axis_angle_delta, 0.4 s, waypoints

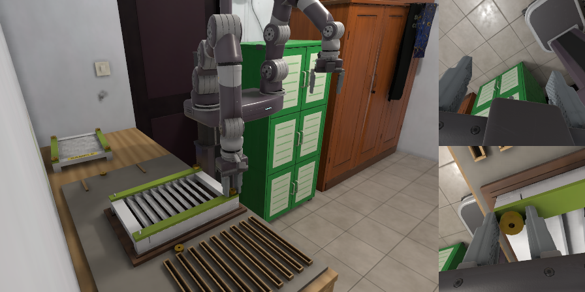R 369 -305 97, 0 0 -100, -15 -99 0, 34. L 327 210 354, 0 0 -100, -71 -70 0, 94. Base. Camera 982 -780 592, -75 53 -39, 58 81 -2

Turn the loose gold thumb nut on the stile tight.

right position: 0.0 0.0 0.0; rotation: 0.00 -0.01 1.00 49.1
left position: 0.0 0.0 0.0
base: 0.0 0.0 0.0
